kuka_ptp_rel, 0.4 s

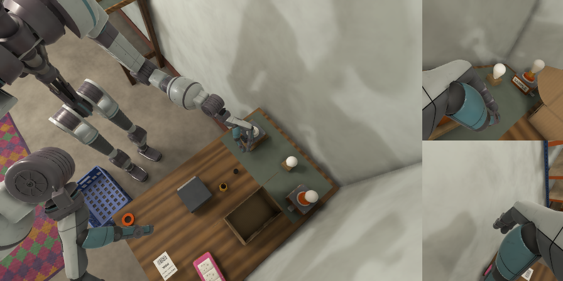R joints 95 61 -71 127 -135 107 -20, 661 -307 539, 76 19 -62, 7 -97 -21, 119, tips 21 -14 152, 30 130 154, 6 130 155. L joints 14 14 -4 100 14 -41 69, 744 219 86, 55 -61 -56, -74 -67 0, 0, tips 22 -47 153, 25 -68 156, 9 -54 93. Torso joints 563. Base. Camera 779 -163 1083, -18 31 -93, 87 50 0

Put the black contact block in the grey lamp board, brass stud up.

R: PTP_REL {A1 0.04, A2 -0.04, A3 0.01, A4 0.05, A5 0.01, A6 0.09, A7 0.03}
L: PTP_REL {A1 -1.49, A2 -1.53, A3 -1.19, A4 -0.29, A5 -2.21, A6 3.31, A7 2.33}
L: GRIP(9.9)
L: SET_thumb({thumb_x 0.1, thumb_y 13.4, thumb_z 0.1})
L: SET_index({index_x -2.2, index_y -17.6, index_z 0.0})
